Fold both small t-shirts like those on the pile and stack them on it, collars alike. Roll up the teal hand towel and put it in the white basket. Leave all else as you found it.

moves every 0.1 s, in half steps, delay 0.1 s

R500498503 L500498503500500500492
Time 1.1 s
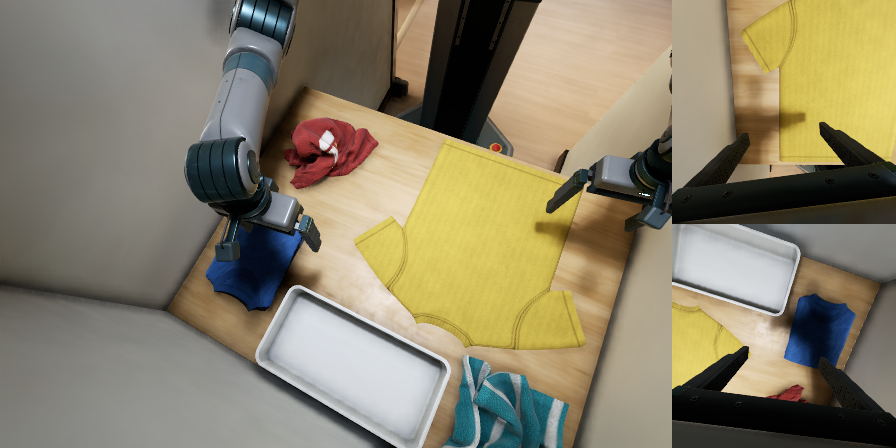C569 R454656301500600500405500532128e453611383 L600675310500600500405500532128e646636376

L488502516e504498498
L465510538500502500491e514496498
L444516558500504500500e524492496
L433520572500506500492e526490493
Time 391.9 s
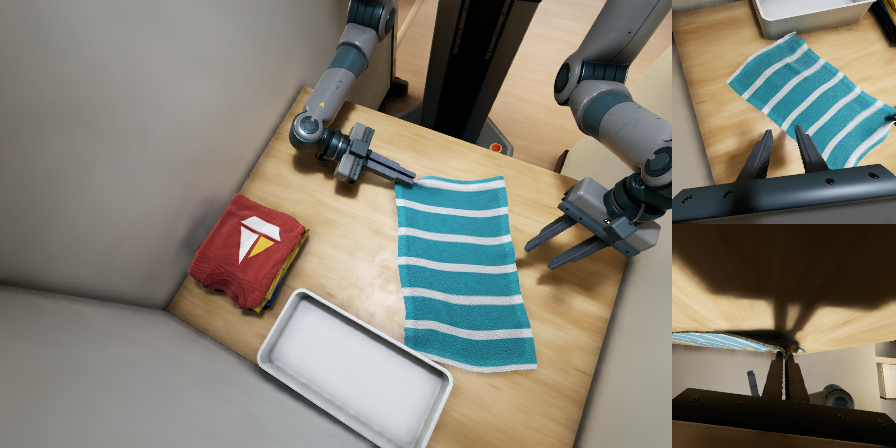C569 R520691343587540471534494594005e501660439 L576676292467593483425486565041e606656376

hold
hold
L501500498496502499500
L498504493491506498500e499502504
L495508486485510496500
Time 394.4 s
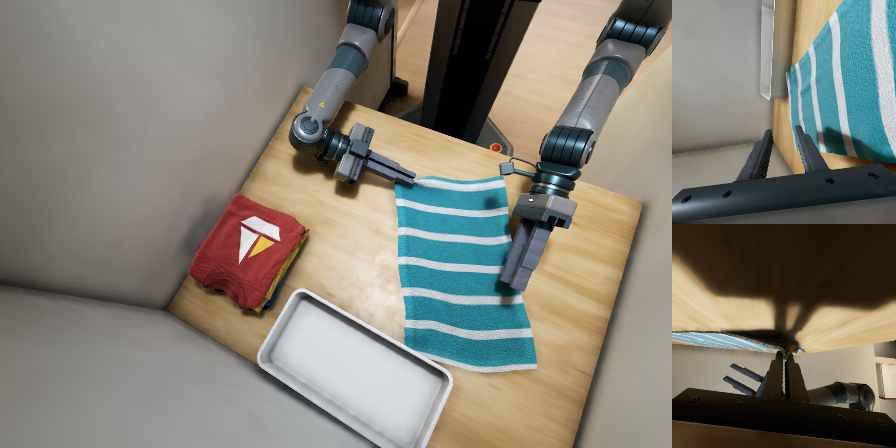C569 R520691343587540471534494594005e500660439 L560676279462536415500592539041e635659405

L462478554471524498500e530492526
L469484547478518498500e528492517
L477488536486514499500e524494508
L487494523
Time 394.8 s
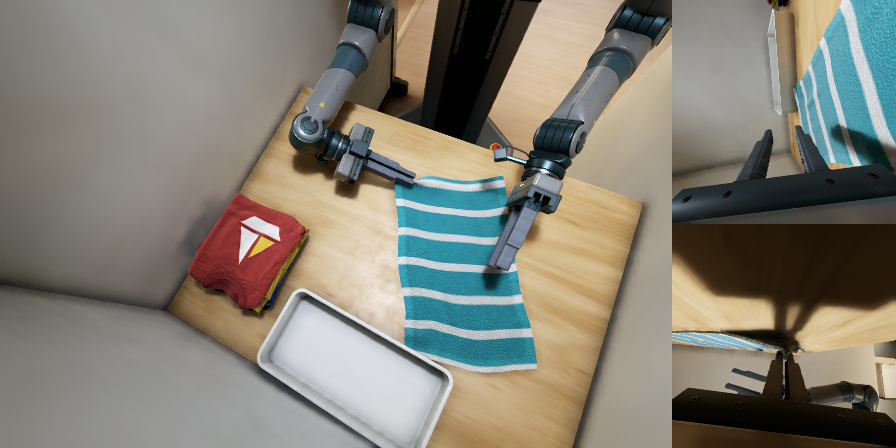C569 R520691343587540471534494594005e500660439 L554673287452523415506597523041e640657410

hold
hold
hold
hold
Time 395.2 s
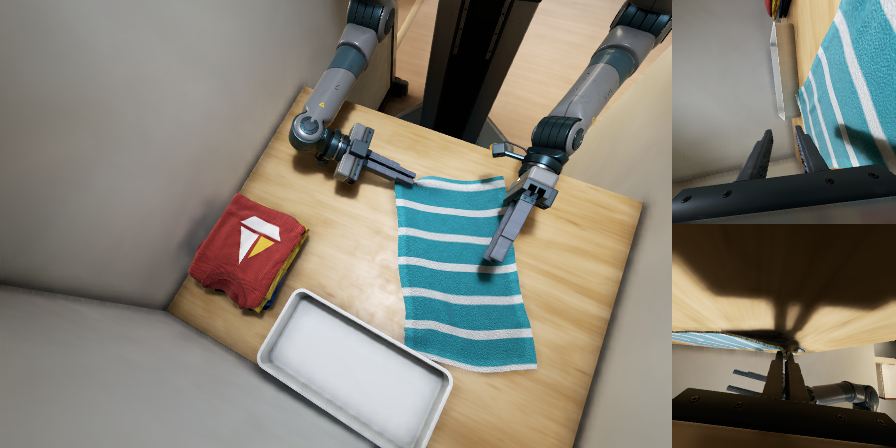C569 R520691343587540471534494594005e500660439 L552672290449521416507598520041e641657411

L500496503498500499500
L502492501494502498500
L504480498488502496500
L509468495479504494500
L512452494469506491500
L514438495458510485500
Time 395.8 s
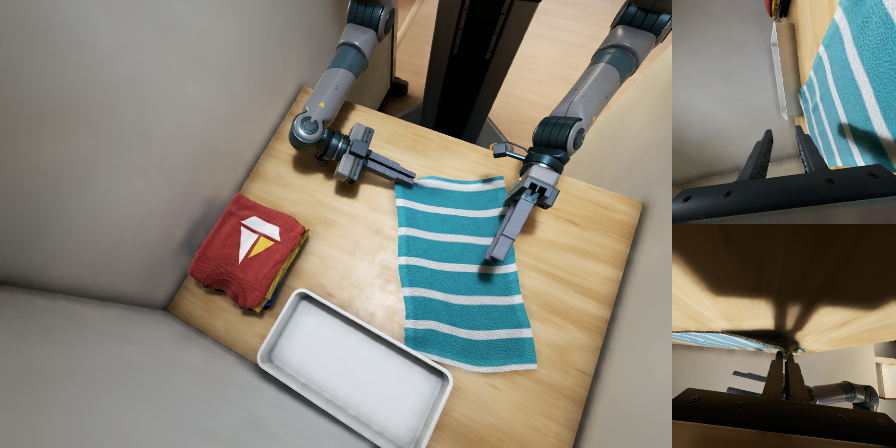C569 R520691343587540471534494594005e500660439 L552670290449518416509598515041e642657411

L514426501449512481500
L510418510441516474500
L506416522434520471500
L502420537429524465500e513494515
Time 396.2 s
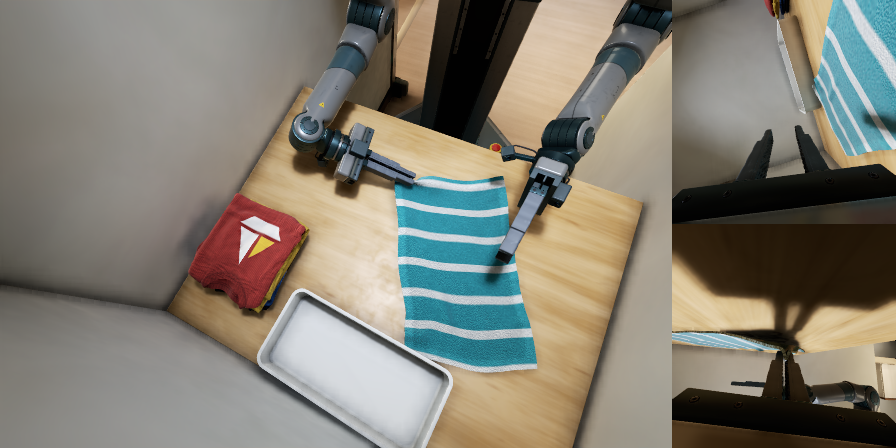C569 R520691343587540471534494594005e500660439 L554662289445505416516599495041e643656413

L495430552425528459500e512494520
L489446570423532452500e513494523
L483468586424538448500e513494523
L482494598426542442500e514494521
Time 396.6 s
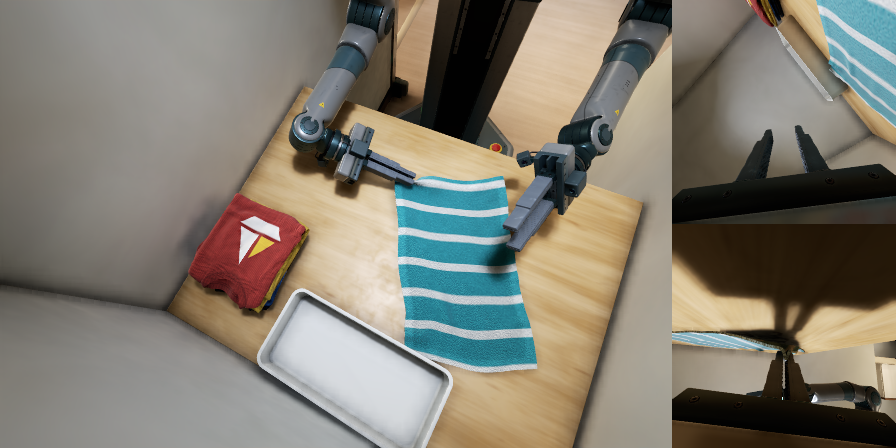C569 R521691343587540471534494594005e500660439 L554649295433485428533582453041e646655415

L483522606430546437500e516492522
L489550611437548435500e517492521
L500574614442550434500e518490519
L512596614451550433500e519490518
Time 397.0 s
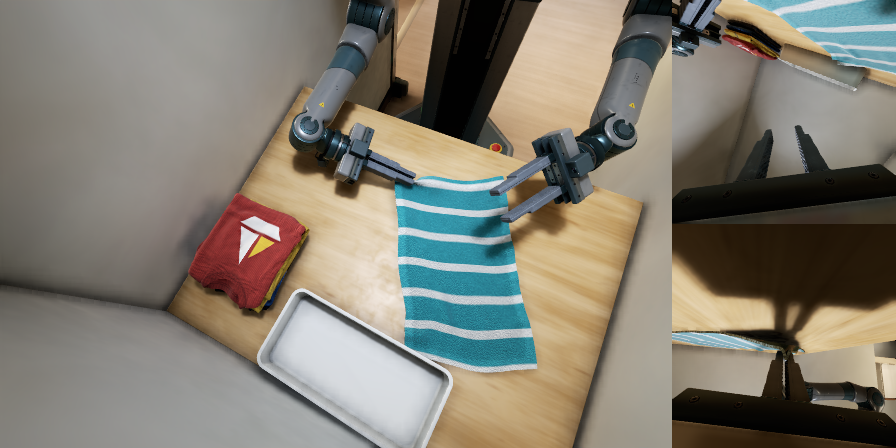C569 R521691343587540471534494594005e500660439 L552650310414487451539545420041e648654419

L526610609458548434500e519490518
L540616602465546437500e519492515
L550614592473544441500e516492512
L557608583479542446500e515492510
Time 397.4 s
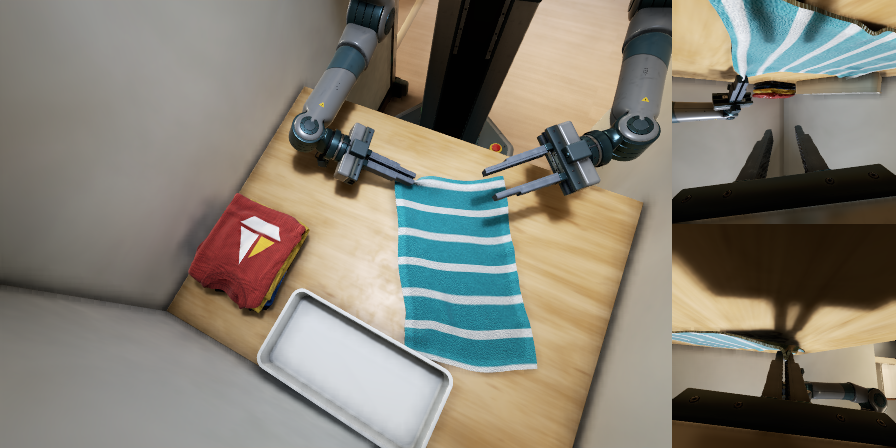C569 R521691343587540471534494594005e500660439 L554665327404509475526512404041e651653422

L560596572485536450500e512494507
L559582561489530459500e512494507
L552566551493524467500e511496506
L542548538497518475500e508496503
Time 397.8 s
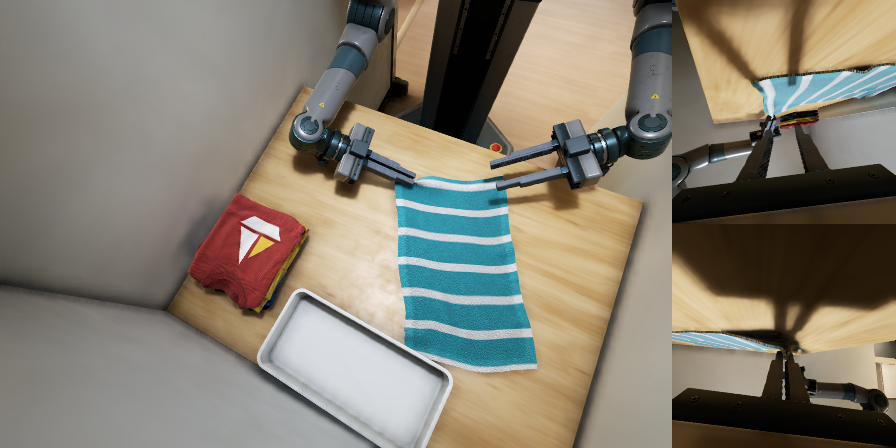C569 R521691343587540471534494594005e500660439 L563681338406533492508497400041e653651424

L527530524498512483500e504498501
hold
hold
hold
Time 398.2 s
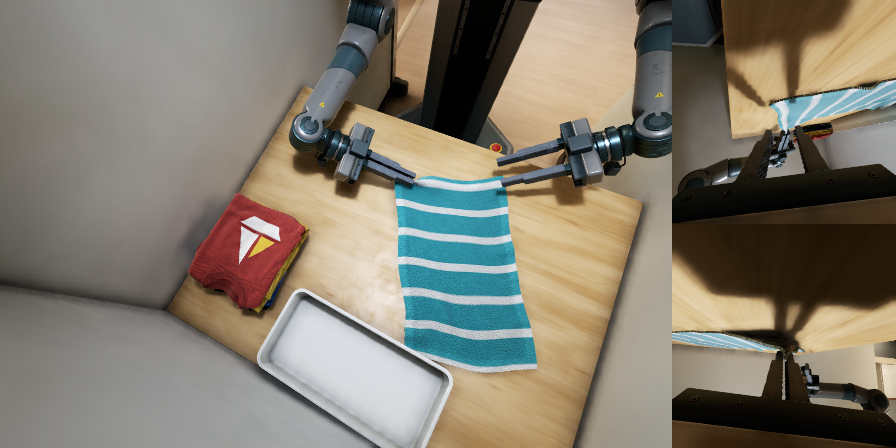C569 R521691343587540471534494594005e500660439 L568687343410543498499495400041e654651425

hold
L496504502
L493510502500498503500
L488520503499496504500
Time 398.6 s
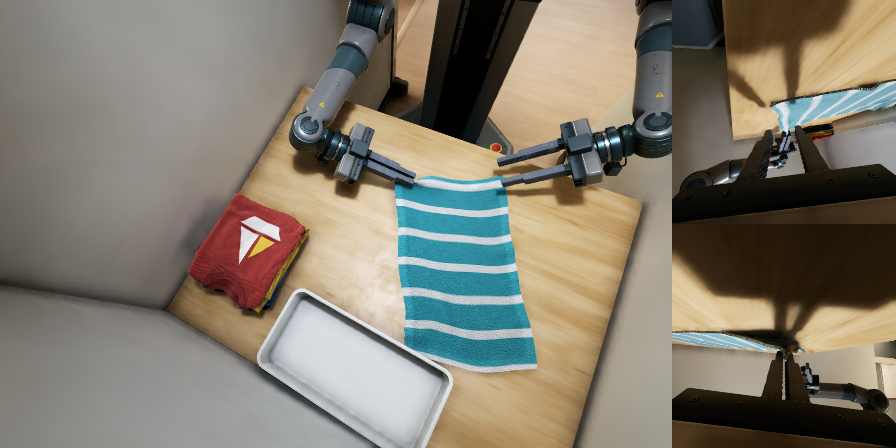C569 R521691343587540471534494594005e500660439 L568688343410544499499495400041e654651425

L485526503499496504500
L482532504499496504500
L483532502499496504500
L486530502499496504500
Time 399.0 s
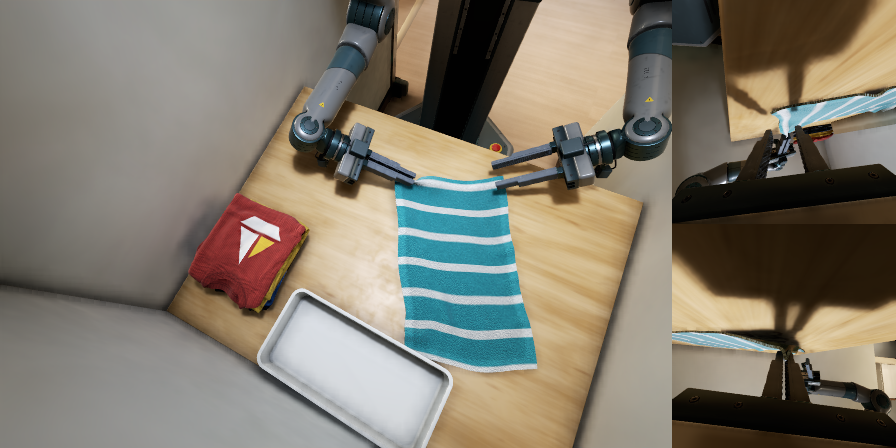C569 R521691343587540471534494594005e500660439 L566691343409542497501495400041e651652426

L490526503499496504500
L493524502
L493522502500496503500
L496518502
